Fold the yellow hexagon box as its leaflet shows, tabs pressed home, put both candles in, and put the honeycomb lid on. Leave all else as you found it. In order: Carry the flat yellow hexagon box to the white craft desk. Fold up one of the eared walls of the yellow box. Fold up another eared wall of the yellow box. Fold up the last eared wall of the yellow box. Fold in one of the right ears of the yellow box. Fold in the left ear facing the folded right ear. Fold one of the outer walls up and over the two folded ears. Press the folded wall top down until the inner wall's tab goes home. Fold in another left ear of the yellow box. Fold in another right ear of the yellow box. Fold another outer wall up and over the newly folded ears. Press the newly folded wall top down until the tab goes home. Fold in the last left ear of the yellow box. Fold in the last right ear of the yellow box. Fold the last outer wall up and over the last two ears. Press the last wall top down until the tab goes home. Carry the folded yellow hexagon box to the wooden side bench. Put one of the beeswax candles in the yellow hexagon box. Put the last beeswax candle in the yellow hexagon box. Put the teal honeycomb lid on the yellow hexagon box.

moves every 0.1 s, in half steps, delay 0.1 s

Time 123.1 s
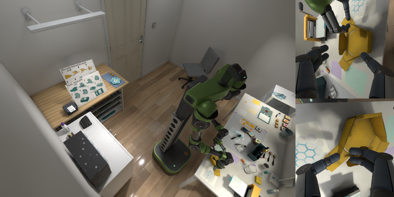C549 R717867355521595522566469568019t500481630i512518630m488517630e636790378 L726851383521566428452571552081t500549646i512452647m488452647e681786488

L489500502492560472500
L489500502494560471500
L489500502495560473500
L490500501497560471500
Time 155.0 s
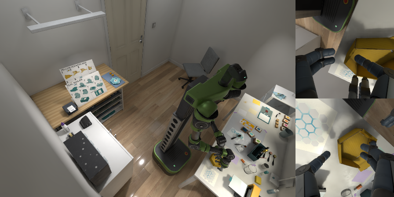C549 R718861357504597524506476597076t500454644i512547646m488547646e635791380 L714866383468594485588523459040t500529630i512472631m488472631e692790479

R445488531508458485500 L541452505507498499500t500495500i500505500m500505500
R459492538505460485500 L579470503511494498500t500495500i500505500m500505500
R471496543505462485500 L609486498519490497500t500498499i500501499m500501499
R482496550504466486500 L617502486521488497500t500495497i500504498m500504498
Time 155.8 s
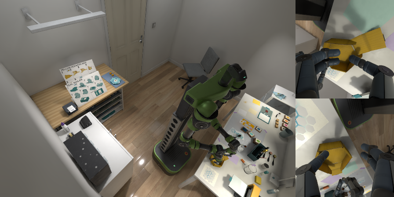C549 R708858372508594532459474588080t500451646i512548647m488548646e612793385 L741861378470595500592529472018t500517627i512483629m488483629e697793460

R504498541501482492500 L518526448513492500500t500503503
R506500537501484492500 L507526459507494499500
R505500533500488494500 L502524475504496499500
R504500523
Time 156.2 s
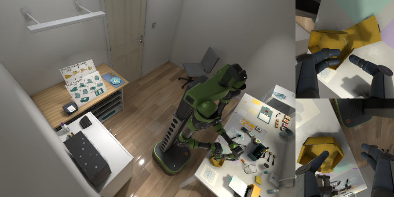C549 R709858379509594533449476582080t500451646i512548647m488548646e609793385 L744866369469595506593531479019t500518629i512482630m488482630e705792446

R502498511500496497500 L499506496
hold
hold
hold
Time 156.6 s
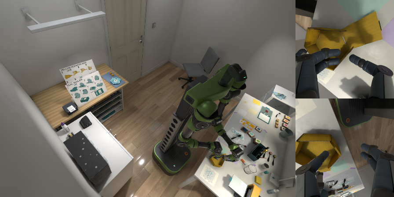C549 R709858381510594533446477581080t500451646i512548647m488548646e609793385 L745867368470595506593531480019t500519630i512482630m488482630e706792443

R498512501500502500500 L500500500
R498526501
R498540501
R500546500 L500498500
R498548501
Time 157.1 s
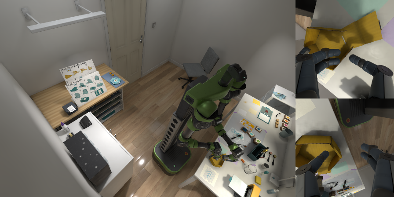C549 R709862381510594534447476581080t500451646i512548647m488548646e609793385 L745867368470595506593531480019t500519630i512482630m488482630e706792443

R498544501
R498536501
R498528501
R498522501
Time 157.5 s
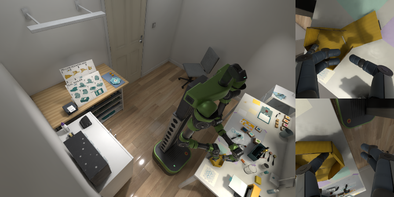C549 R709870381510594534447476581080t500451646i512548647m488548646e611793385 L745867368470595506593531480019t500519630i512482630m488482630e706791443

R498518501
R498512501
hold
Rt500498500
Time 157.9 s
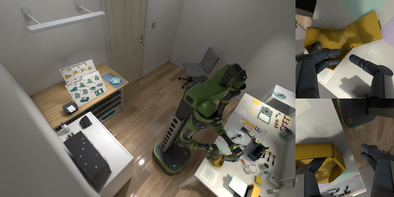C549 R709873381511594533447477582078t500452645i512548647m488548646e611793385 L745867368470595506593531480019t500519630i512482630m488482630e706791443

L500500500
hold
Rt500497501
Rt500496501
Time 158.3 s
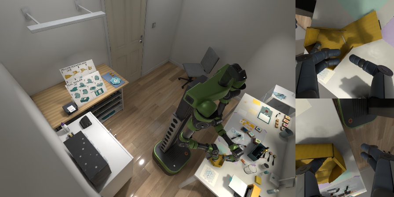C549 R709873381511594532447478582078t500453645i512548647m488548646e611793385 L745867368470595506593531480019t500519630i512482630m488482630e706791443

L498508501
Rt500495501 L498522501
L500534503
L501536502500502500500
Rt500495500 L498530501500494500500
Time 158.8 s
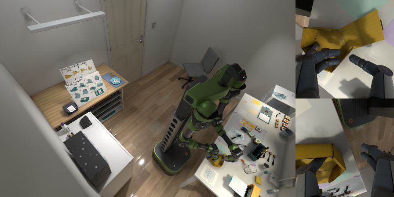C549 R709873381511594532447479582078t500452646i512548647m488548646e611793385 L745870368470595506593531480019t500519630i512482630m488482630e706791442

Rt500494500 L496518501500478500500
L491510502500466500500
L491504502500460500500
Rt500493500 L491502502500458500500
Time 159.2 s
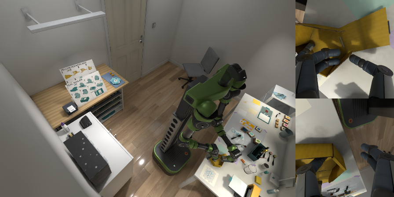C549 R709873381511594532447479582078t500452646i512548647m488548646e611793385 L744875368469595503594531490019t500519630i512482630m488482630e707791441

L493500504502458499500
L494500505502458499500
Rt500493499 L493500504500458500500
L491500505500458500500
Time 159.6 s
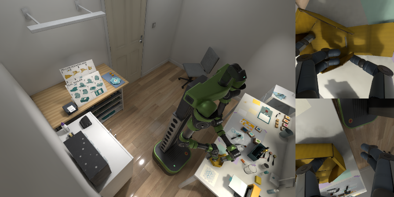C549 R709873381511594532447479582078t500452646i512548647m488548646e611793385 L743875368470595496594531514020t500519630i512482630m488482630e706791442

Rt500492499 L490498503500458500500
L490498503500458500500
L489500502500458500500
Rt500492500 L486500499500458500500t500500499
